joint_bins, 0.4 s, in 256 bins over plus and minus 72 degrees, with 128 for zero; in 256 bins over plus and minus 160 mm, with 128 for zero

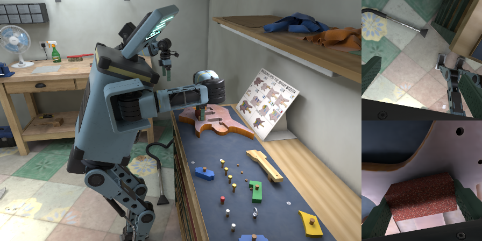R joints 118 8 -100 92 94 -80 -91, 455 28 73, 0 0 -100, 11 99 0, 79. L joints 137 83 -98 121 -80 101 -142, 374 416 191, 1 0 -100, -2 -100 0, 110. Torso joints 435. Base. Camera -54 -1164 711, 28 84 -46, 95 -32 -2

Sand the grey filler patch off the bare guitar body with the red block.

127 121 129 122 128 127 129 160 128 129 128 127 128 128 127 255 128 128 128 128
